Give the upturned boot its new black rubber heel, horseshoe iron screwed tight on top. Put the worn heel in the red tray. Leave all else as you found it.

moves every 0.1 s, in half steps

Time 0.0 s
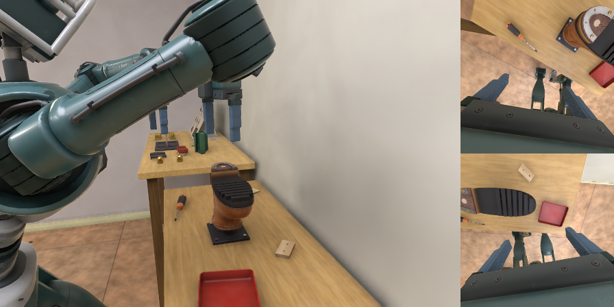C513 R489530415500600500549499413110e495488341 L438537485500600499548499412110e374493523

L500500500500500500460
L502512512500494500460
L505532532500482500460
L508556551500470500460
L511574567500460500463
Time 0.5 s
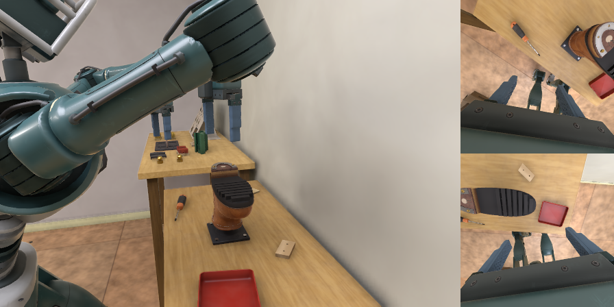C513 R489530415500600500549500413110e495488341 L439546493500600499561500421074e372497524

L511586573500456500500
L513590571502454500500e485534510
L512594563502454500500e491528507
L511596559502454500500
L508600553500454500500
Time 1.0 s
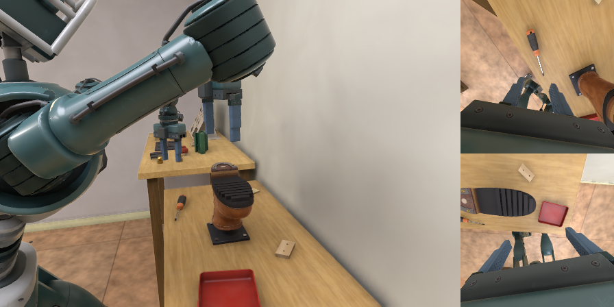C513 R489530415500600500549500413110e495488340 L442570510499600499588500453050e369506527

L507604545500456498500
L506606536502456498500
L504608528502456500500e521526503
L505602519502458500500e525524502
L504588512502464498500e522522501
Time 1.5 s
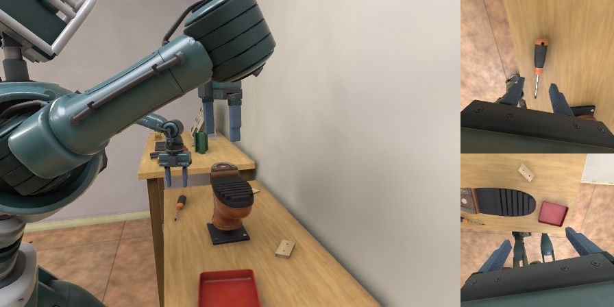C513 R489530415500600500549500413110e495488341 L443597518499600500600501490050e373514528

L501564506500474498500
L500538502500484500500
L500518500500492500500
hold
hold
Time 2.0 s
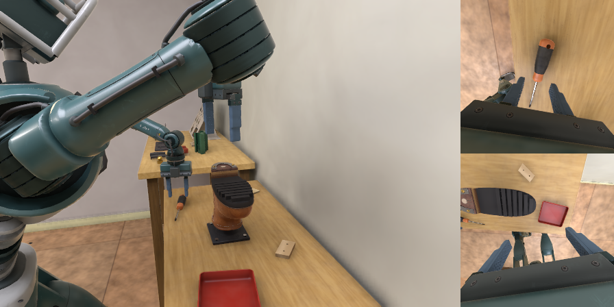C513 R489530415500600500549499413110e495489341 L443605518500600500600500501050e376517528

L500504500
L503526504
L503550506500502500500
L501558504
L500552502
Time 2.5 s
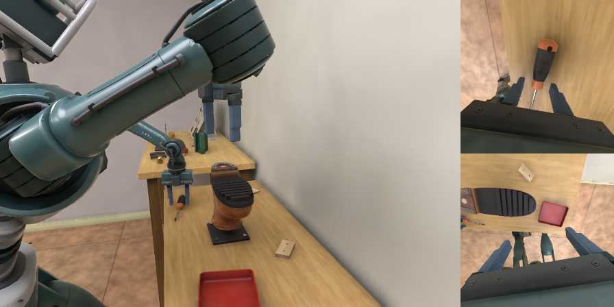C513 R489530415500600500549499413110e495489341 L443615519499600500600501500050e379521528

L500540500
L500528500
L500514500
L500508500500500500460
L500508500500500500460
